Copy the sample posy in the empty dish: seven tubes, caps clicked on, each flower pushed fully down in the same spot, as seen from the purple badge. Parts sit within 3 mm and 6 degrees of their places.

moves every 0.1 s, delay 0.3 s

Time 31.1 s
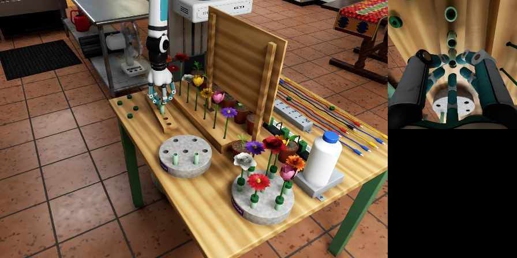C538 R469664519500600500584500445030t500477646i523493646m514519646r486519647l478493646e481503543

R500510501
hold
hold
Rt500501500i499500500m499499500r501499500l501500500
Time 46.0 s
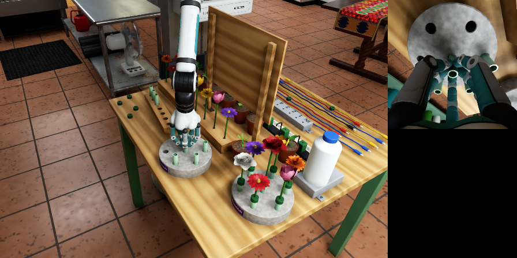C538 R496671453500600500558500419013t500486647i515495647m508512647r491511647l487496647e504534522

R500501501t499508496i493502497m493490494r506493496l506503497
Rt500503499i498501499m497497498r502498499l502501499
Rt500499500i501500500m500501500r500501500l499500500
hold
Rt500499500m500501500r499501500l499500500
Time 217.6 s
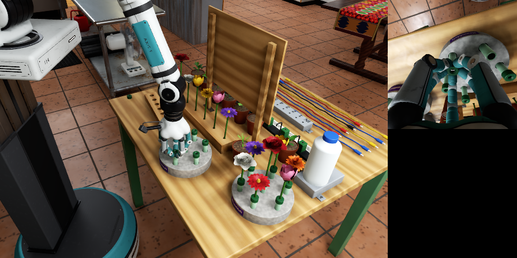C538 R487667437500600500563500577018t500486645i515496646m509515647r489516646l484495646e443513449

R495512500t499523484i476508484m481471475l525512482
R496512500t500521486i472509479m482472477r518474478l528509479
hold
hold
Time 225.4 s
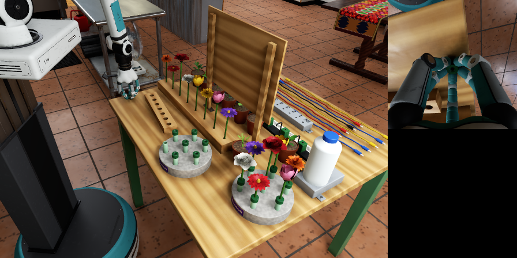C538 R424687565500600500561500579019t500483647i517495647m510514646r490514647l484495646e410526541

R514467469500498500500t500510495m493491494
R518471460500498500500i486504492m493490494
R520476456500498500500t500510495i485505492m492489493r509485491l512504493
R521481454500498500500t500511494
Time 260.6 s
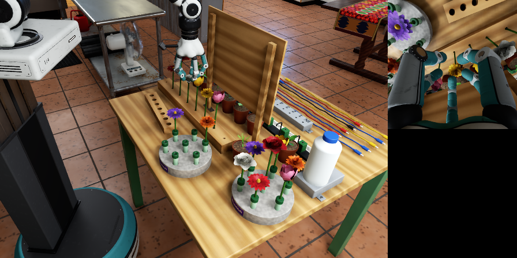C538 R501626504500600500578500563043t500469645i527491644m517523644r483523644l472491644e429492484

R507510519
R502507507
hold
R499499499500501500500
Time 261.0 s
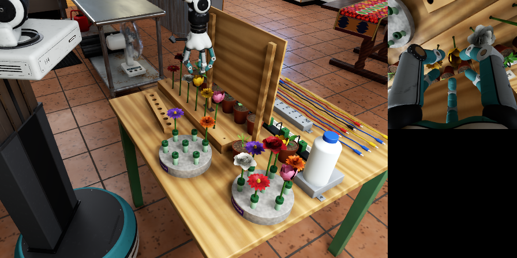C538 R508628521500600500579500562053t500466646i533489647m520528646r480528646l467490646e434501494

hold
R499499499
R499500499
R499509499
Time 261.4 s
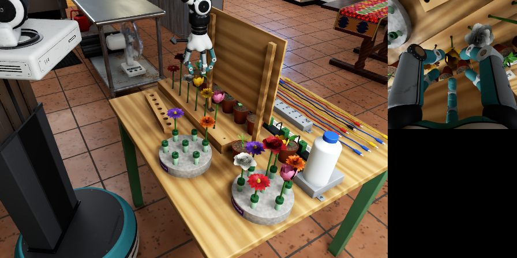C538 R508629522500600500579500561053t500465646i533489647m520528646r480528646l467490646e434502494

R499519499
R499525499
R499525499t500501500i498501500m500499500r501499500l501500500
R498520499t500505500i495502500m498497500r503496500l504501500
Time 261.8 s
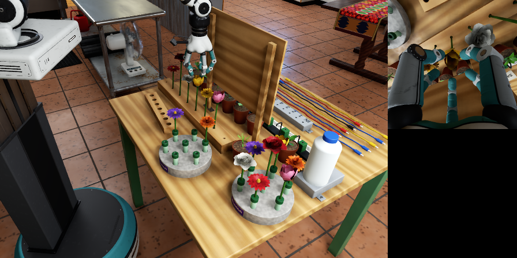C538 R508633522500600500579500561053t500465646i533489647m520528646r480528646l467490646e436504495

R497513498t500508500i491503500m496494500r505493500l508502500
R497509498t500510500i490503499m494492500r506491500l510503500
R496509497t500510500i494502499m493491500r506492500l510503500
R497508498t500505500i495502500m497496500r503496500l505502500
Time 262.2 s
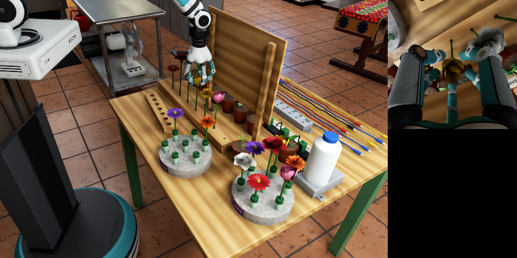C538 R508642522500600500579500561048t500468646i530490647m519527646r481526647l469490646e439509496

R497507498t500504500i496501500m497496500r503497500l504502500
R498504499t500502499i497501499m498498499r502497499l503501499
R498501499t500506497i492502496m495493496r506492496l509503496
Rt500500501i499500500m499499500r500499500l501500500
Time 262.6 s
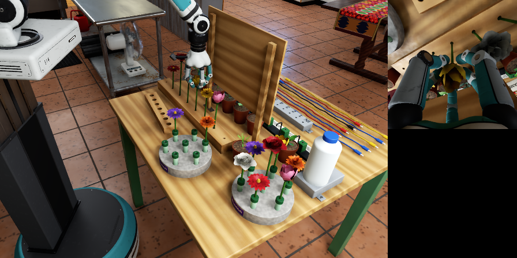C538 R507646521500600500579500561028t500479646i522493647m513519646r487518647l479493647e440511496

Rt500502500i497501499m498497499r502497499l503501499
Rt500505498i493502497m496494497r504494497l507502497
Rt500511494i485505492m491487492r509487492l515505492
Rt500510494i486505492m492488492r509488491l514504491
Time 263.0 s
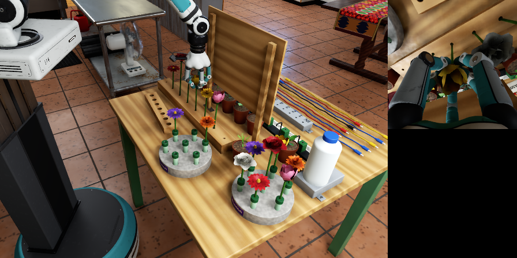C538 R507647521500600500579500561020t500481646i518494645m511515645r490514645l483495645e440511496

Rt500507497i490503495m494492495r506492494l510503494
hold
Rt500503499l507503496
hold
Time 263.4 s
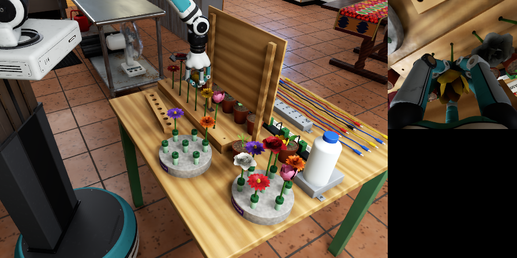C538 R507647521500600500579500561002t500490641i509497641m506507641r495506641l491497641e440511496

hold
R497490498
R496480496t500499500i498502499m498499499r502499499l503501498
R497470495
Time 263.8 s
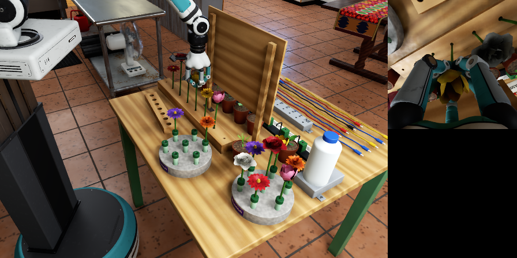C538 R507647521500600500579500561002t500490642i508496641m506507642r494506641l491497642e440511496

R498465492500501500500
R498463480500503500500t500502500i497503498m497497498r503498499l504501498
R498465467500505500500
R498468459500505500500
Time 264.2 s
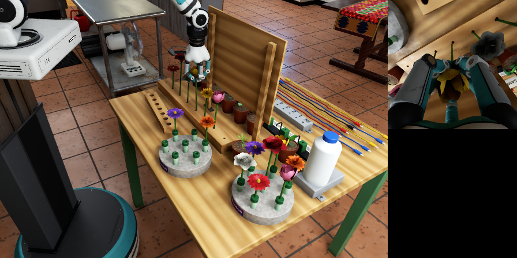C538 R506636519500600500580500561004t500489643i509495642m506508642r494506641l491497642e436504494

R498472456500506500500t500502499i496503498m497496498r504497498l505502498
R498475455500506500500
R499476454500506500500
R499477453500506500500t500502499
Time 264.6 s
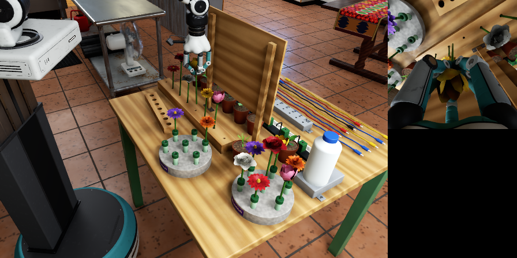C538 R506623504500600500584499554003t500490643i509496642m507508642r494506642l491497643e430493485

R498479452499506500500
R498483453499506501500
R498488457500506501500t500503499i495502497m496496497r504496497l505501497
R499497468500505500500t500503498l506501496
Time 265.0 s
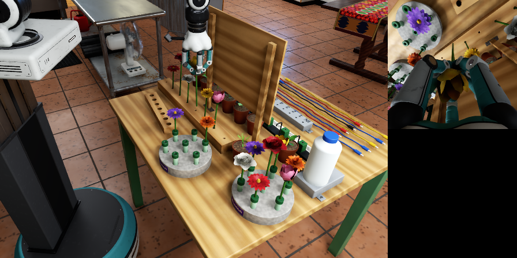C538 R506614487501600501588499548003t500490643i509496643m507507643r495506642l492497643e426489477

R499504480i494502496l506502496
R498505490499501500500t500503498
Rm496496496r504495496
Ri494502496m495496496
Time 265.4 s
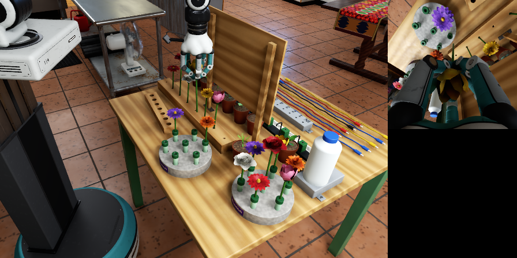C538 R505612470500600501591500541002t500490643i509496642m506507642r495506642l492497643e424486469

Rt500504498i493502496m495495496l507503495
R499500500r505495496
R498510500
R496520500499500501500i492503495m495494495r505494495
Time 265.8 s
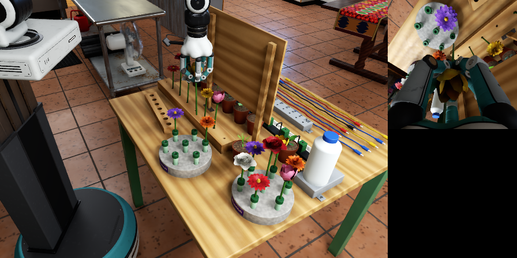C538 R505612470500600500591500540002t500490643i509496642m506506642r495506642l492497643e425486469

R495527500t500504497l508504494
R495528500t500505497m494494495
R496524499499500500500r506493495
R498517499
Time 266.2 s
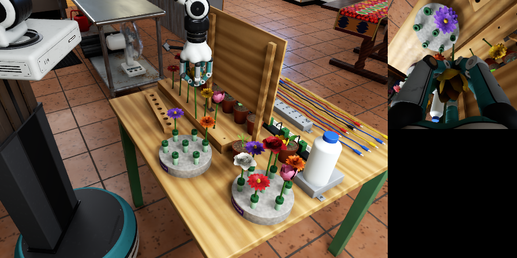C538 R504620470499600499592501540001t500490643i508496642m506506642r495506642l492498642e428490470

R501512499
R502510498l509503494
R502510498
R501511499
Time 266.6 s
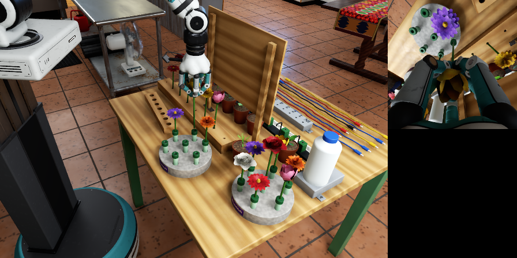C538 R504628470499600498591502540001t500491643i508496642m506506642r495506642l492498642e431493470

R499513499
R498513499
R498508499
Rr506494495
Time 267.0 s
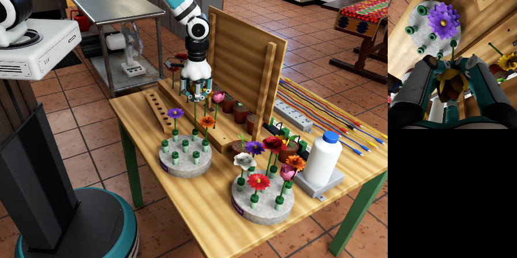C538 R505633470499600498591502540001t500491643i508496642m506506642r495505642l492497642e434496470

hold
hold
R499508499
R499517499
R499522499
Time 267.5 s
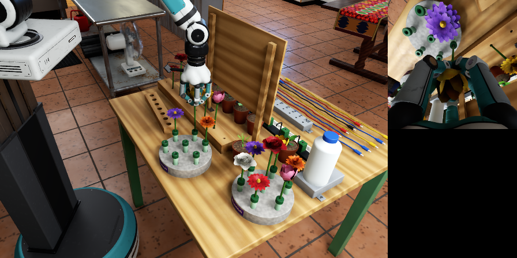C538 R504636470499600498591502540001t500491643i508496642m506506642r495505642l492497642e436498470

R499522499
R498520499
R499516499
R499509499
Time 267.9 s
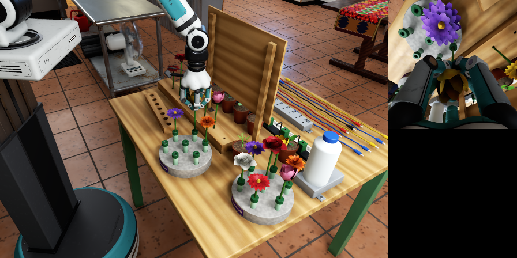C538 R505643470499600498591502540001t500491643i508496642m506506642r495505642l492497642e440503470

hold
hold
Rt500503498i494502496m496495496r504495496l507502495
Rt500501500i498501499m498498499r502498499l502501499
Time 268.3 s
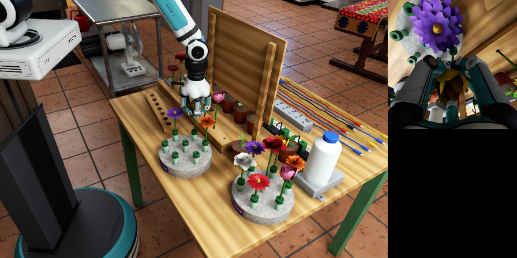C538 R505649470499600498592502540001t500491643i508496642m506506642r495505642l492497642e442506470

Rt500499500i501500500m500501500r500501500l499500500
Rm500501500r500501500
Rt500499500i501500500m501501500r499501500l499500500
Rt500499500m501501500r499501500
Rt500497500i503499500m502503500r499502500l496499500
Rt500491501i510497501m505508501r495509501l489497501
Rt500487502i515496503m507511503r493512503l485495503
Rt500489503i512497504m506511504r493511504
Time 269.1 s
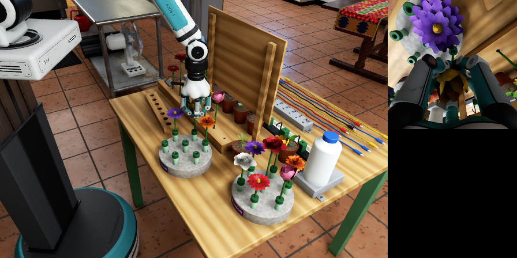C538 R505649470499600498591502540005t500488643i510495643m507508642r494507642l490497643e442506470

Rt500493502m504508503r495508503l492497503
Ri503500502r497504502
Rt500497501i503500501m502503501r497503501l497499501
R499496500t500494500i505499500m504505500r496505500l495498500
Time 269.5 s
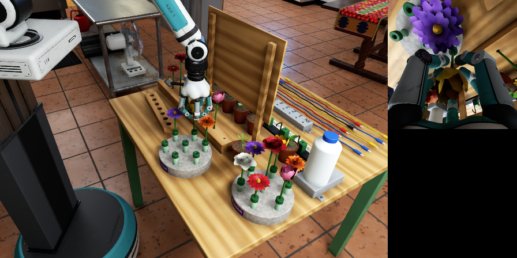C538 R504649470499600498591502540028t500477645i522492645m513517645r488517645l478493645e442506470

R499493500t500491500i508497500m506507500r494507500l492497500
R499491499501500500500t500490500i510496500m507509500r493509500l490497500
R499491499t500492500i508497500
R499491499501500499500
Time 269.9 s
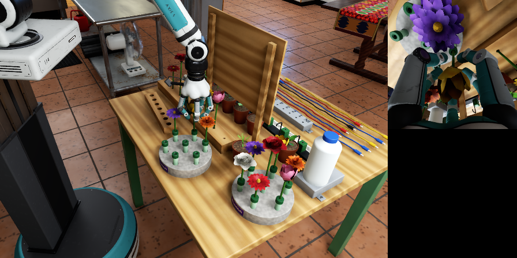C538 R505649470499600498591502540039t500472647i526492647m516522646r484522646l473491646e442506470

R499492499l498499500
R499492499501500499500
R499491499i501500500
R499487499
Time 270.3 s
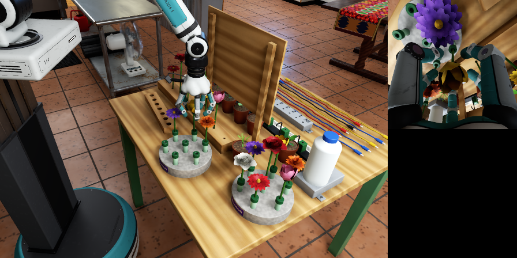C538 R505645470500600499591501540061t500461646i536488647m523531646r478531646l464488646e440503470

R498483499
R499475499
R499469500t500498500i502499500m501502500r498502500l498499500
R498466502t500494500i505498500m503505500r496505500l494498500
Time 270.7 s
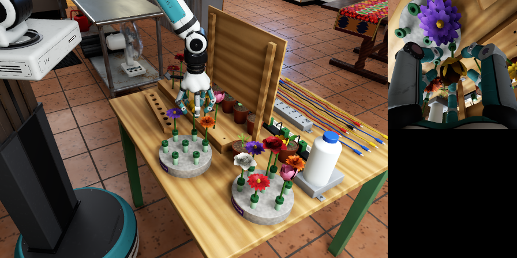C538 R505641470500600500591500540062t500461646i537488647m523531646r477531646l463488646e437500469

R498467508500499500500t500493500i507498500m504506500r495506500l493498500
R497473524500497500500
R495480541500495500500r498503500
R494487552500495500500m501501500
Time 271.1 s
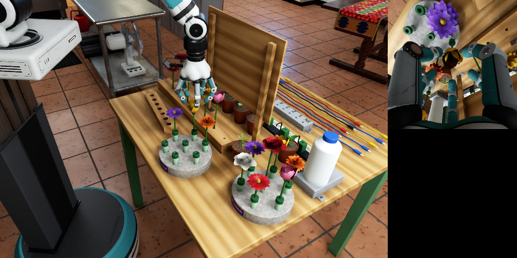C538 R504630470500600500592500540066t500459646i539487647m524533646r476533646l461487647e433494470

R494490555501494501500
R493493555501494501500
R493495555501494500500
R493498555500494500500
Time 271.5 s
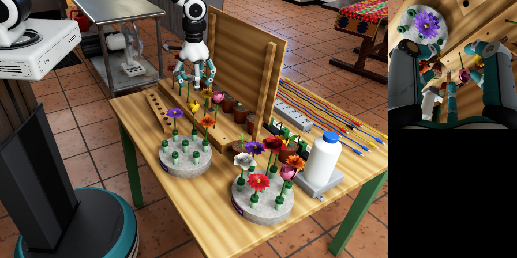C538 R503621489501600500589500546077t500453646i544486647m527537646r472538646l456486647e427490479

R494501555500494500500
R494507555501494500500
R494515552501494500500
R495526543501495500500
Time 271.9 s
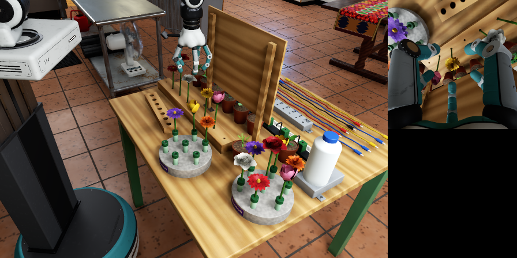C538 R501619510500600500585500553077t500453646i544486647m527537646r472538646l456486647e426490487

R495534533501496500500
R496533519501497499500
R498525507
R499513500
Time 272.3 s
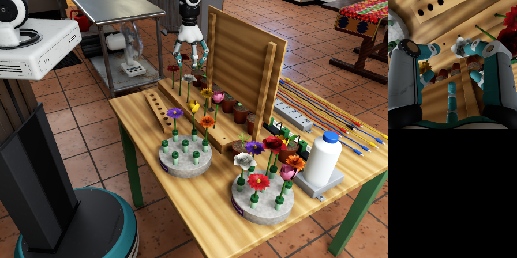C538 R499628534500600500579501561077t500453646i544486647m527537646r472538646l456486647e430500501

R499503499
R499499499
hold
R499501499
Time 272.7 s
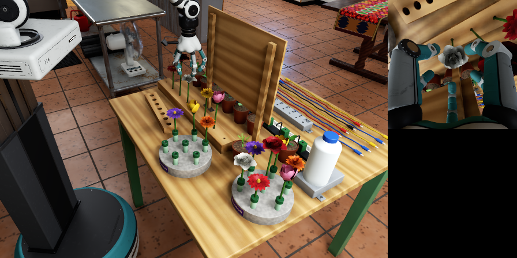C538 R499637537500600500578500562077t500453646i544486647m527537646r472538646l456486647e432504503

R500508498
R500517497
R500523498
R499524499t500501500i498500500m499499500r501499500l502500500
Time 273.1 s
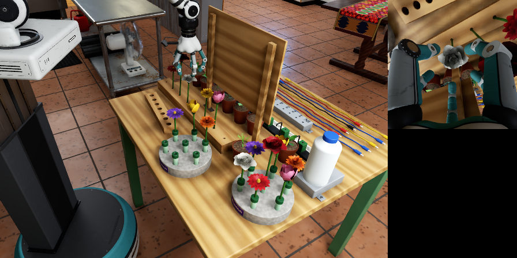C538 R499638538500600500578499562077t500453646i544486647m527537646r472538646l456486647e432504503

R499519499500500500500t500505500i495502500m497496500r503496500l505501500
R498513500t500508500i492503500m495493500r505493500l508503500
R498509500t500510500i490503500m494491500r506491500l510504500
R498508500t500511500i489503500m493491500r507491500l511504500
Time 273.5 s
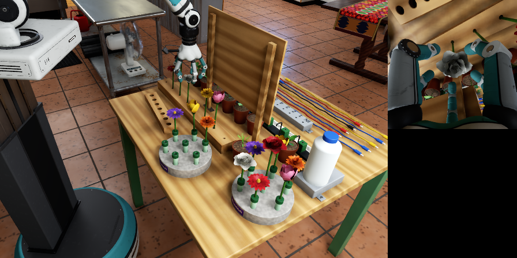C538 R499647537500600500578500562077t500454646i544486647m527537646r472538646l456486647e436510504

R498507500t500511500i489504500m493490500r507491500l511504500
R498507500t500511500i489504500m494491500r507491500l510503500
R498504500t500506497i490503496m494492496r506492496l510503496
Rt500500501i499500500m499499500r500499500l501500500
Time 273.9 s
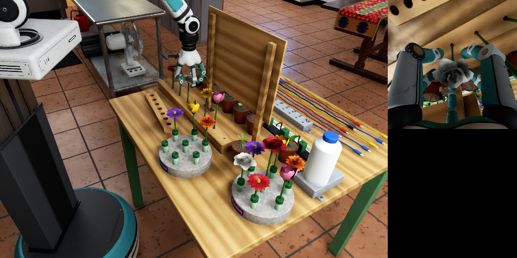C538 R499652537500600500578500562052t500466646i532489647m520527647r480528647l468490647e438514506

Rt500501501i499500501m499499501r500499501l501500501
Rt500503499i495502498m497496498r503496498l505502498
Rt500516492i478507488m487482488r514482488l522507488
Rt500502500i499500500m499499500r501500500l501500500
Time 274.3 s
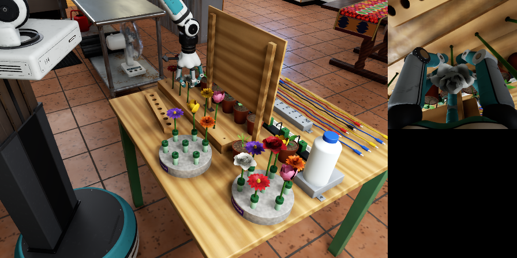C538 R498654538500600500578500562036t500473646i524492646m515520645r485521645l476492645e438515506

Rt500499503i502499504m502502504r498503504l497499504
Rt500496504i506498506m504505506r496506506l494498506
Rt500502502i500500503m500500503r499500503
Rt500504501i496501501m498497501r502497501l503501501
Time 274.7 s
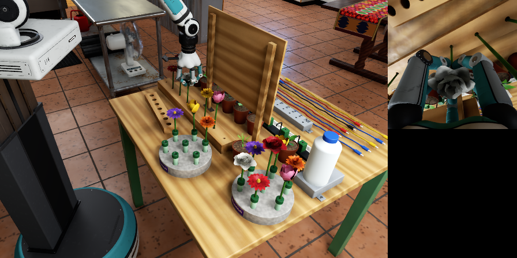C538 R498654538500600500578500562018t500481644i514495642m509513642r491513642l485495642e438515506

Rt500505500i495502500m499498500r502496500l504501500
Rt500499500i494502500m500501500r503496500l505502500
Ri494502500r503496500l505502500
Rt500497500r503496500l505502500
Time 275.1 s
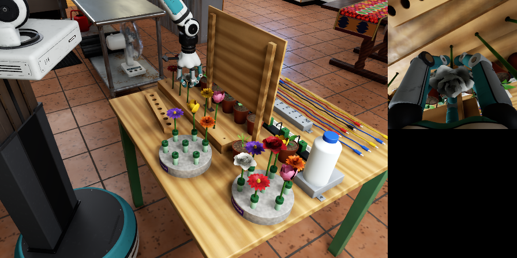C538 R498654538500600500578500562022t500481647i517494647m511515647r488516647l482494647e438515506

Ri499501499r503495500l500500499
Rt500508497i490503494m494491495r506492495l509503495
Rt500518490i477507483m486480485r513482484l521507484
Rt500525484i468510472m480472474r518475473l531510474
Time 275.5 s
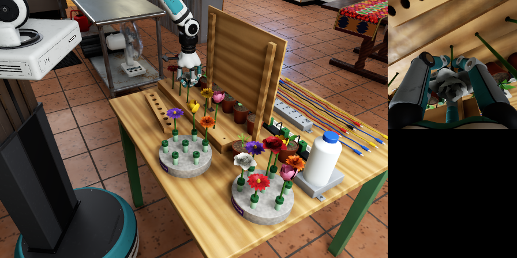C538 R498654538500600500578500562021t500480647i512496648m511516647r491512647l487496647e438515506

Rt500520485i468510471m482476476r517477474l530510473
Rt500516489i469511472m484478479r517478476
hold
hold
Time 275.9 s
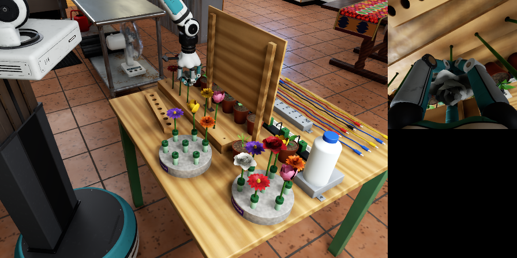C538 R498654538500600500578500562002t500490642i507497644m506508642r495505643l491497644e438515506

R497489498i470513472
R494478496
R495467492500498500500
R497461485500497500500
R499460473500496500500
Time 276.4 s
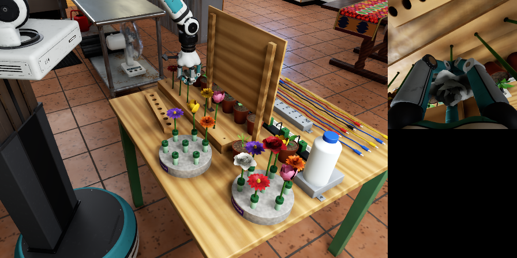C538 R498651537500600500578500562001t500491642i507496644m505507642r495505643l492497644e437514506

R498464460500495500500
R496467453500494500500
R493469452500493501500
R490469452499493501500
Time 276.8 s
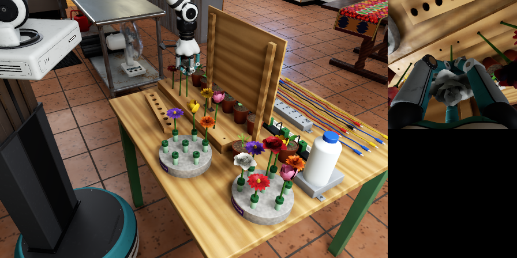C538 R497634527501600500574499567001t500491642i507496644m505507642r495505643l492497643e431499497

R487470453499493500500
R485470453499493500500t500514490i470514472m484480479r518479477
R485470452500493500500
R485472452500494500500
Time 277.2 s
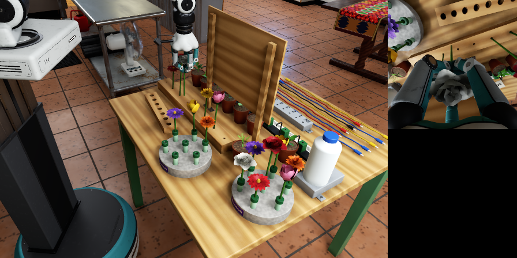C538 R493622507500600501567499574001t500491642i507496644m505507642r495505643l492497643e423487485

R484475451499494501500
R484480449499493501500
R484485447499493500500i471515472m484479478
R485495446499493500500
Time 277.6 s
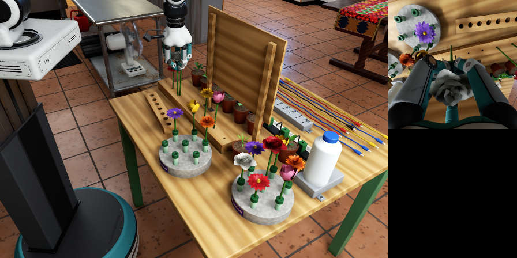C538 R488611489501600501561499579001t500491642i507496644m505507642r495505643l492497643e415480478

R486505447499493500500
R488519453500494500500
R491529462500495500500
R494530477499496501500
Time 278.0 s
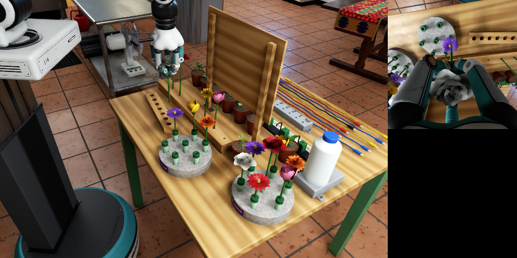C538 R481608464500600500551499586001t500491642i507496644m505507642r495505643l492497643e407475467

R497524489
R498513497
R498504499500500499500t500513491i471516472m484479477l529509475
hold
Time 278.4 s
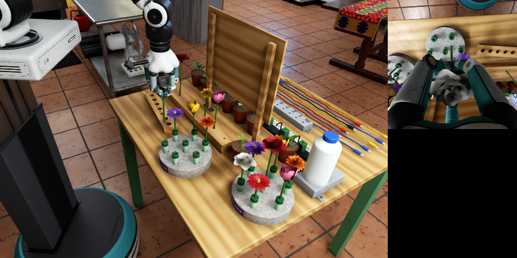C538 R478619453499600500546500589001t500491642i507496644m505507642r495505643l492497643e414479462

hold
R498510499
R497521498
R496527498501500500500i471517471m483478476
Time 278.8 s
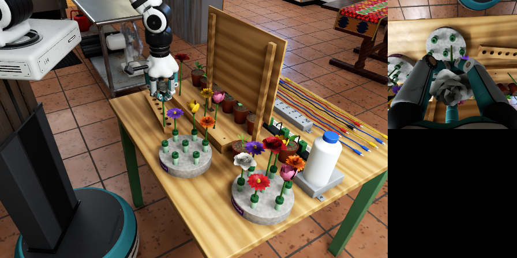C538 R478621453500600500546500589001t500491642i507496644m505507642r495505643l492497643e414479462

R495527498
R496522498501500500500
R498516499
R501511501t499512492m485480479r519479476
